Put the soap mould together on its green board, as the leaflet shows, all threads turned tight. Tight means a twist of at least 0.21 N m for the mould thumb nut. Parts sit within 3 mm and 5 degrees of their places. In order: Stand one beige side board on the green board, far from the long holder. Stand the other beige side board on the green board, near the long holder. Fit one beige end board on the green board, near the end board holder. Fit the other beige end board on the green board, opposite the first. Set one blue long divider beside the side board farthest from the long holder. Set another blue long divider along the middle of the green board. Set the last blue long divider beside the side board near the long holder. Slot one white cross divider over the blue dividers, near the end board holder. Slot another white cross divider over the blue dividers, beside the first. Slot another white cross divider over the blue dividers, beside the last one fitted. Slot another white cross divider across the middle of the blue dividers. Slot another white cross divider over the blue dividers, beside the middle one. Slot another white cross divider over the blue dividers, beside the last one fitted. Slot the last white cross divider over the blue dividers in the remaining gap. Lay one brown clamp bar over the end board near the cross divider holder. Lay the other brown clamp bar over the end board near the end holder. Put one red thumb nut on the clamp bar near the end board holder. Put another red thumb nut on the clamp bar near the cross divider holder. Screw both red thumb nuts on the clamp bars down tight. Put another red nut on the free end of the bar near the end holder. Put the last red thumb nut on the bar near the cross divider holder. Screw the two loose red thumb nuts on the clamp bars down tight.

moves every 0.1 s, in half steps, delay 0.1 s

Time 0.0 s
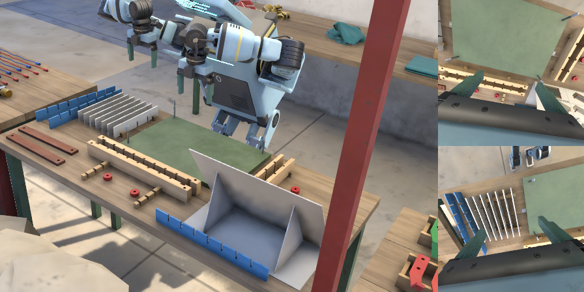C531 R432679704500600500583500444110e390642766 L489677625499600500583500444110e566633628

hold
R500494500500500502500e487536476 L500494502e492536482
R498482502502500506500e481576440 L500482502498502500500e475580465
R500480498500500500500e485582436 L500480496e461596467
R500488496498500496500e493548466 Le464576481
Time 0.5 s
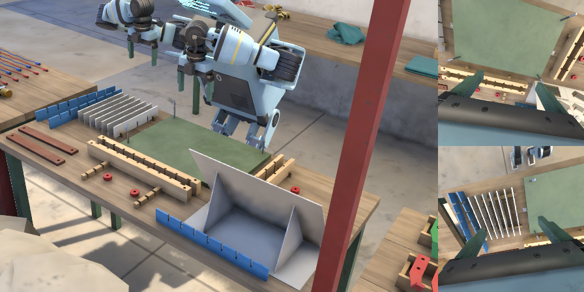C531 R432675704499600500583501444110e388654757 L489673625499600499583500444110e561647623

R500498500500500496500 L500500500502498500500
L500502502
hold
hold
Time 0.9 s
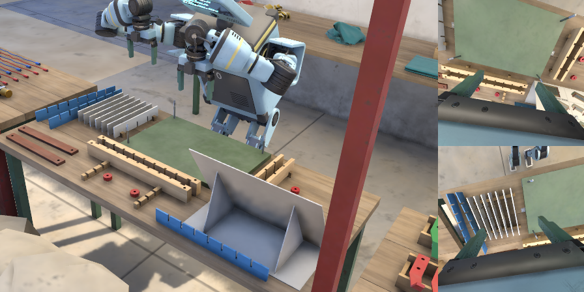C531 R432675704500600500583499444110e388656756 L489673625499600500583501445110e559652622

hold
R488502508496498496500e495500530 L490508498500512498460
R472502519492496490500e492500566 L478518495500526498460e490490504
R453500531486496482500e490504606 L462530489500540500460e486478508
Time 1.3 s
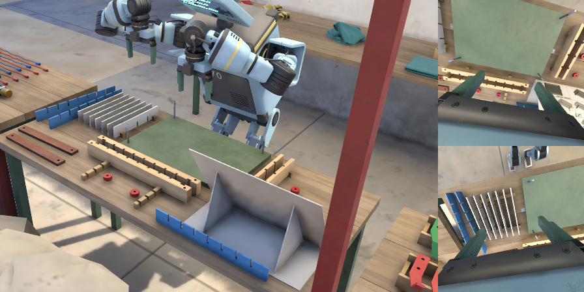C531 R431675705503600498584496445110e387656758 L487675624500600500579500439099e558652622

R439500541481494474500e497516626 L450538485500552502460e480470512
R433500546479492472500 L444546483500560500460e464476515
R435500544479492472500 L442548481500564500471e454500513
R443500537481494476500 L442548479500566500500e448522511
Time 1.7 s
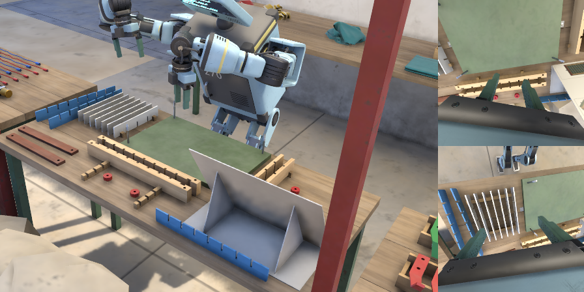C531 R417675714522596484583474451110e386659784 L476684621500600500549500413041e553647624

R453500531486494482500 L442550479500566500500e444528513
R468498521492496488500 L442546481500566502500e444526515
R480498514494498490500 L446548481498566502500e446524517
R490500506 L452544483498566502500
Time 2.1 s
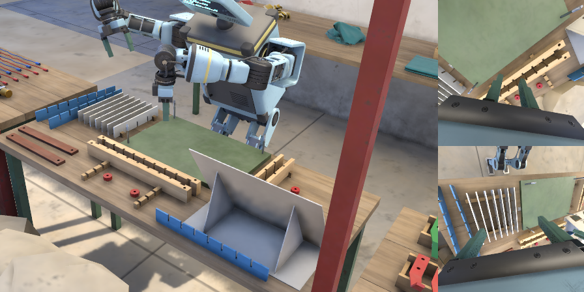C531 R408675721535590476580457458110e390664801 L462696616500600500494500400034e538653628

L458540487500564500500
L468534489500560500500
R500500500 L474534491498552500500
L476536493498538502500
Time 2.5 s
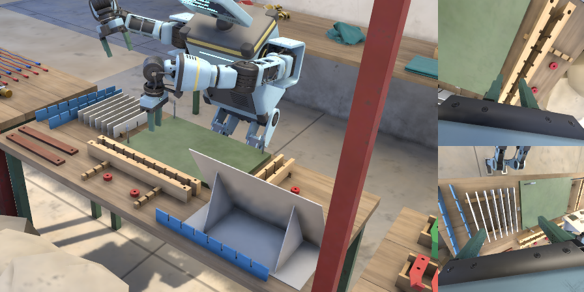C531 R407675721536590476580457458110e390664801 L455703614500600500455500411034e530657632

L474542493500522502500
L474550491500510500500
L476556491
L482558494
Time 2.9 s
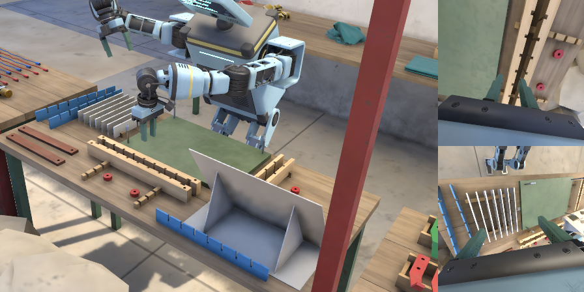C531 R407675721536590476580457458110e390664801 L449715612500600500442500419034e522664636

L488556496
L494546498
L496534498
L498516498
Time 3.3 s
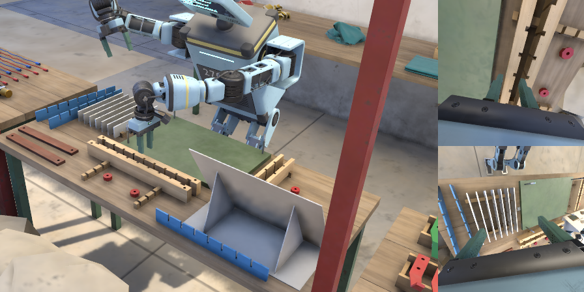C531 R407675721536590476580457458110e390664801 L447726611500600500442500418034e520670638

hold
L500500502
hold
hold
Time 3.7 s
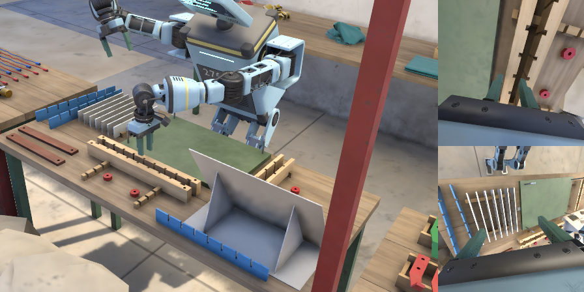C531 R407675721536590476580457458110e390664801 L447726611500600500442500418034e520670638

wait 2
L502514500
L502530498
L500542498
L500542500
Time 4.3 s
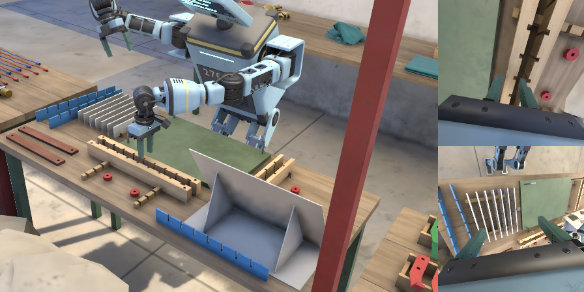C531 R407675721536590476580457458110e390664801 L447729611500600500442500418034e520672638

L500536502
L500526500
L500514500
hold
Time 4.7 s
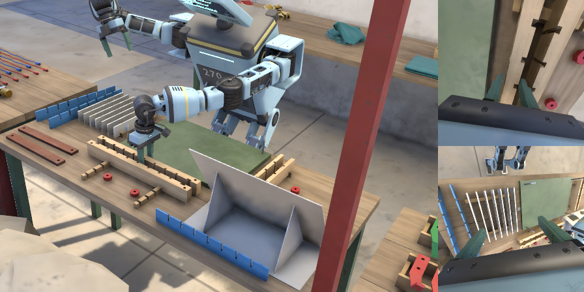C531 R407675721536590476580457458110e390664801 L447737611500600500442500418034e520676639

hold
L500500500500500500466
hold
hold
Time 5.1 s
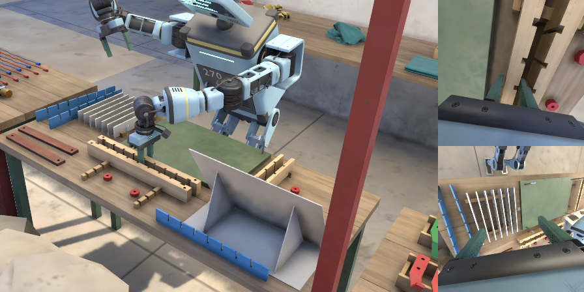C531 R407675721536590476580457458110e390664801 L447738611500600500442500418026e520677639

hold
L500490500
L500470500
L500448500e504466496
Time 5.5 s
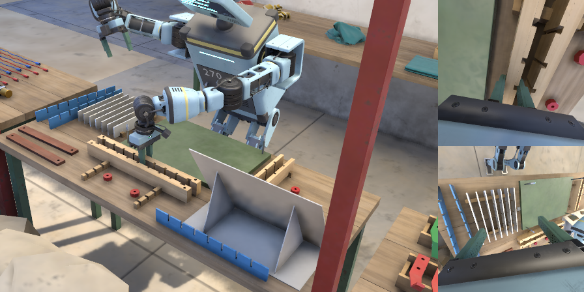C531 R407675721536590476580457458110e390664801 L447737611500600500442500418024e520676639

L500434502
L502430502
L506432504
L510434508
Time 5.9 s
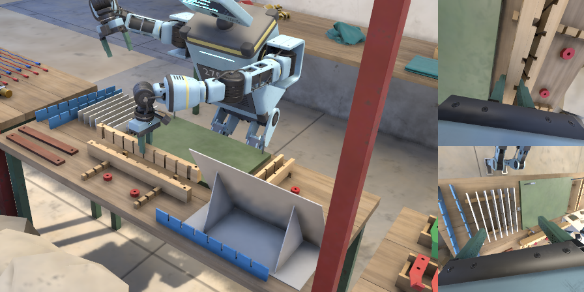C531 R407675721536590476580457458110e390664801 L448721612500600500442500418024e521667637

L516438516
L525444525
L533450531e543474471
L543462543e555476469
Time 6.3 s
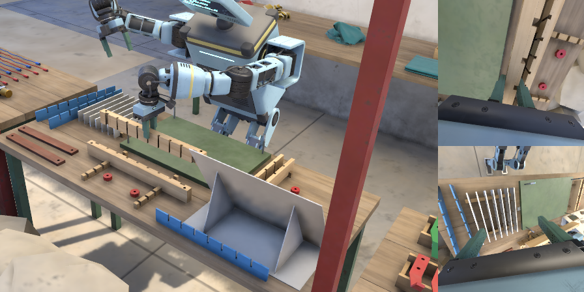C531 R407675721536590476580457458110e390664801 L453709617500600499442499418024e529661632

L557470557e567486464
L568478568e573494464
L574494574e571504468
L574494576e561496477
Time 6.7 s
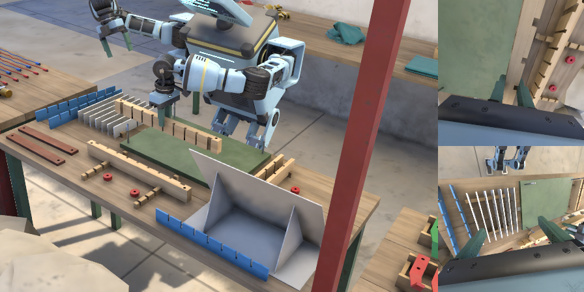C531 R407676721536590476580457458110e390664801 L465705629499600499442499418024e540660626

L576500576e560498481
L578502578e552500485
L576500578e550500487
L574498576
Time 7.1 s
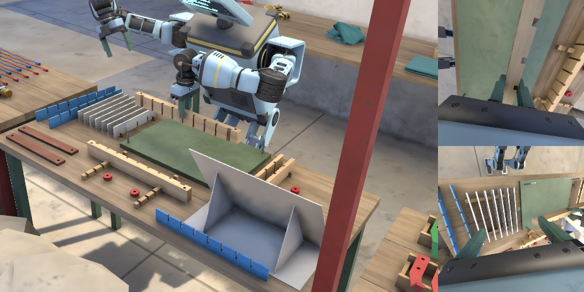C531 R407675721536590476580457458110e390664801 L481704646499600499442499418024e553659622

L574498576
L572500572
L564502565
L551504555
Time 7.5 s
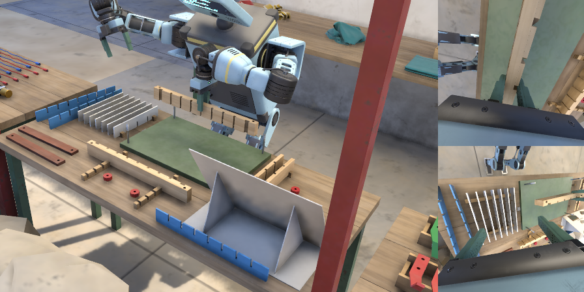C531 R407675721536590476580457458110e390664801 L499704663499600499442499418024e563659620

L541506543e510492500
L533508533
L529512531
L523516525
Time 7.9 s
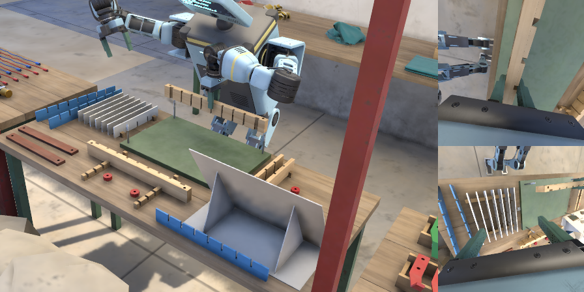C531 R407675721536590476580457458110e390664801 L506706671499600500442499418024e564658620

L516520518500500500500
L508518510
L502508504
L500500502
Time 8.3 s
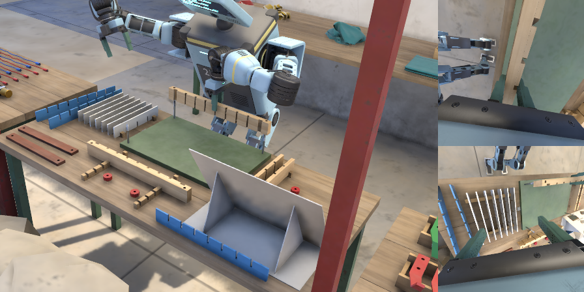C531 R407675721536590476580457458110e390664801 L509710674499600500442499418024e564661620

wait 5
L500500500
L500504500
L500508500
L500510500
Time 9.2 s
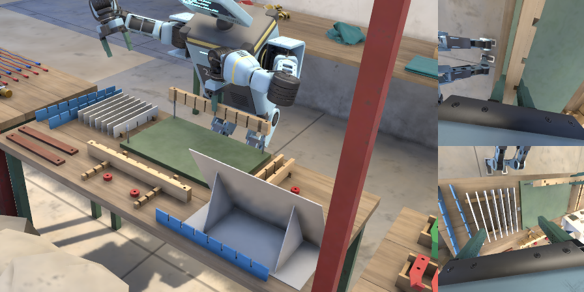C531 R407675721536590476580457458110e390664801 L509711674499600500442499418024e564662619

L500510500
L500508500
L500508500
L500508500
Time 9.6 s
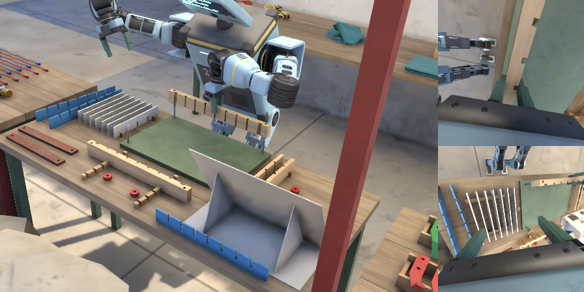C531 R407675721536590476580457458110e390664801 L509714674499600500442500418024e564663619

L500510500
L500510500
L500510500
L500508500
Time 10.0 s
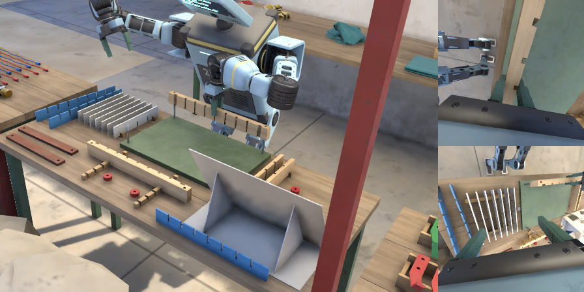C531 R407675721536590476580457458110e390664801 L509716674499600500442500418024e564665619

L500508500
L500508500
L500510500
L500510500
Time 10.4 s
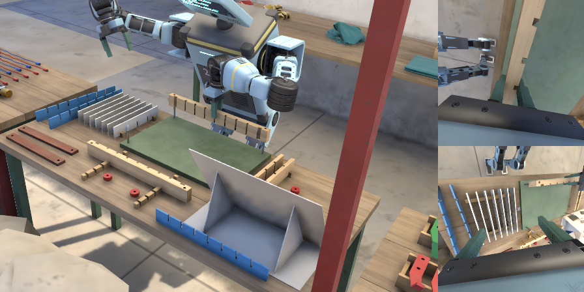C531 R407675721536590476580457458110e390664801 L509718674499600500442500418024e564666619

L500510500
L500498500
hold
hold
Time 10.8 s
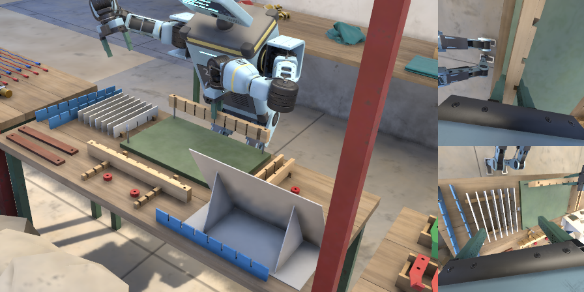C531 R407675721536590476580457458110e390664801 L509719674499600500442500418024e564667619

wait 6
L500502500
L500506500
L500512500
L500498500
hold
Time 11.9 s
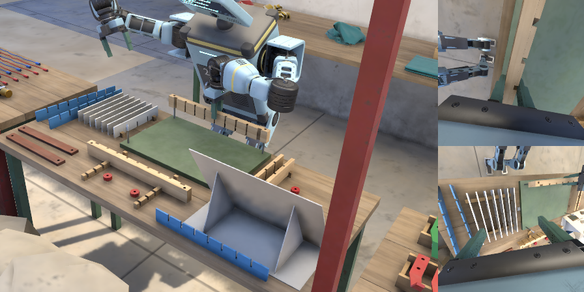C531 R407675721536590476580457458110e390664801 L509719674499600500442500418024e564667619

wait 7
L500502500
L500506500
L500512500
L500498500
hold
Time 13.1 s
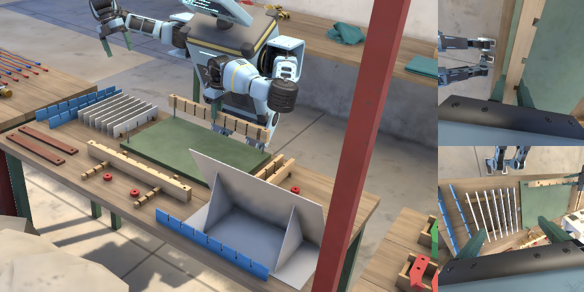C531 R407675721536590476580457458110e390664801 L509719674499600500442500418024e564667619

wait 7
L500502500
L500506500
L500512500
L500498500
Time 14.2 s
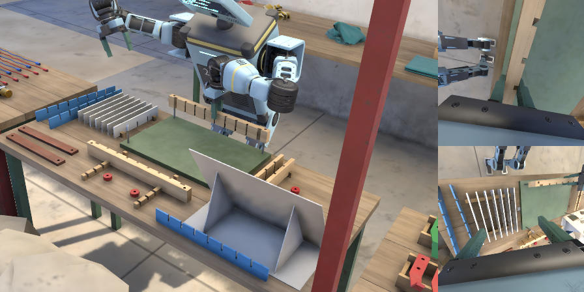C531 R407675721536590476580457458110e390664801 L509719674499600500442499418024e564667619

hold
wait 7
L502502500
L502506500
L502512500
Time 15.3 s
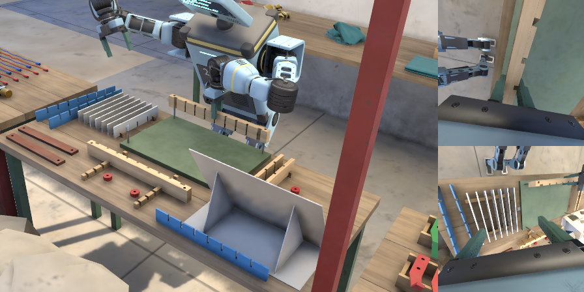C531 R407675721536590476580457458110e390664801 L509719674499600500442499418024e564667619

L500498500
hold
hold
hold
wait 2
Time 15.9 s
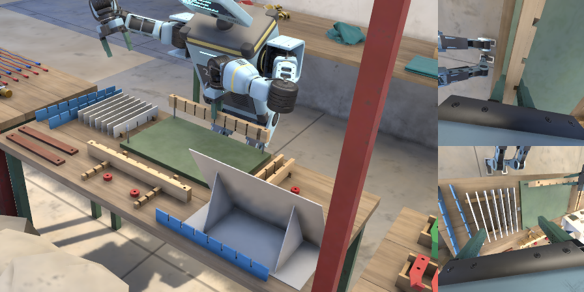C531 R407675721536590476580457458110e390664801 L509719674499600500442499418024e564667619

hold
L502494500
L502492500
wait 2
L500500500
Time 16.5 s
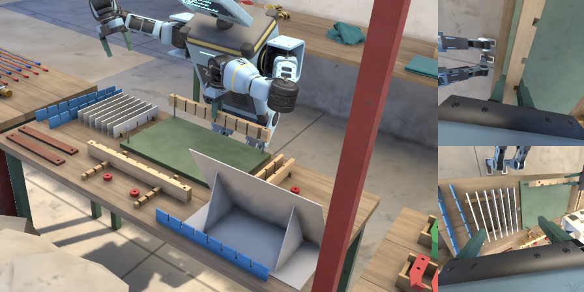C531 R407675721536590476580457458110e390664801 L510718674499600500442499418024e564667619

L500506500
L500510502
L500510502
L500508500
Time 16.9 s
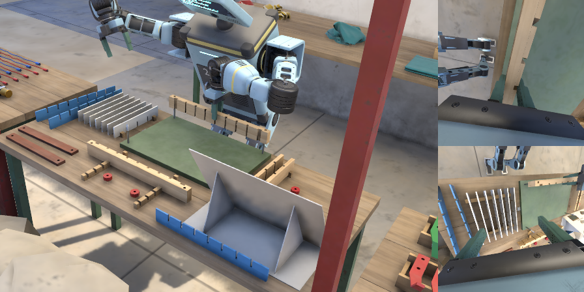C531 R407675721536590476580457458110e390664801 L510720674499600500442500418024e564668619

L500508500
L500508500
L500508500
L500510500
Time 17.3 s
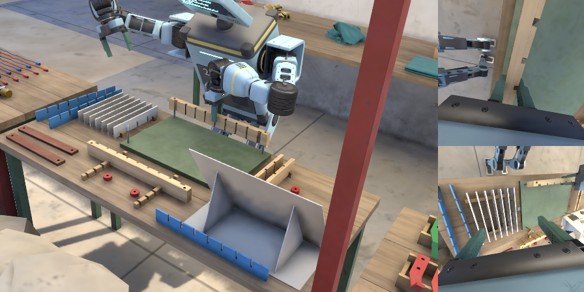C531 R407675721536590476580457458110e390664801 L510722674499600500442499418024e564669619

L500510500
L500508500
L500508500
L500510500
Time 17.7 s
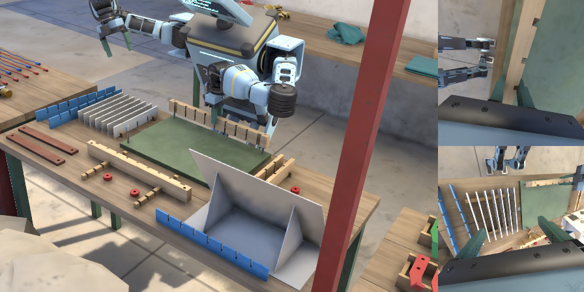C531 R407675721536590476580457458110e390664801 L510725674499600500442499418024e564671619

L500510500
L500508500
L500508500
L500510500
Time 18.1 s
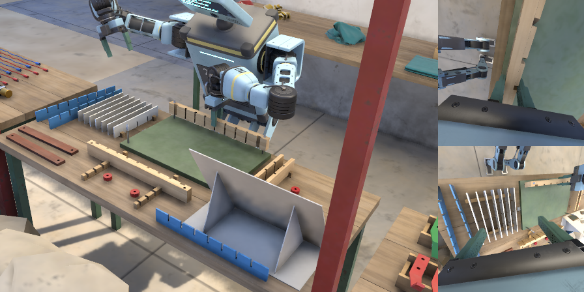C531 R407675721536590476580457458110e390664801 L509727674499600500442499418024e565673619

L500510500
L500508500
L500508500
L500508500
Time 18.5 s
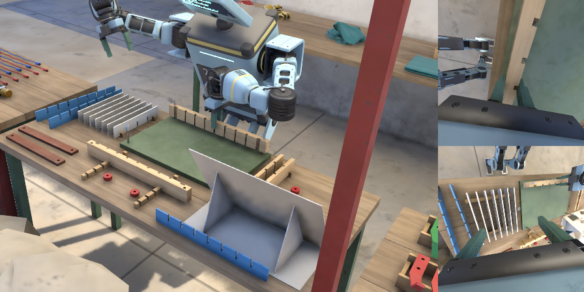C531 R407675721536590476580457458110e390664801 L509730674499600500442499418024e565675619

L500508502
L500510502
L500510500
L500508500
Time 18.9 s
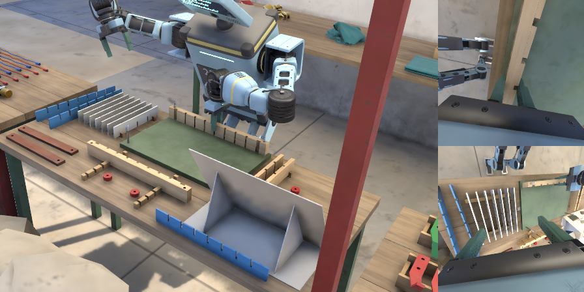C531 R407675721536590476580457458110e390664801 L509733674499600500442499418024e565676619

L500506500
hold
hold
L500498500
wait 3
L500500500500500500516
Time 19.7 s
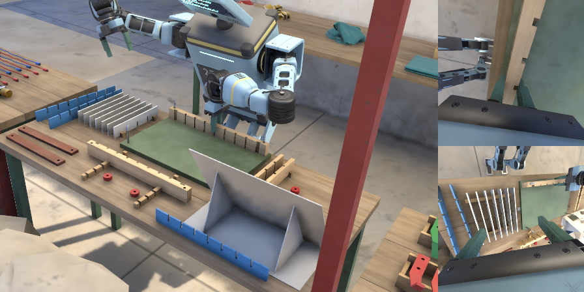C531 R407675721536590476580457458110e390664801 L509733674499600500442499418024e565677619

hold
hold
hold
L500498500
L500488500
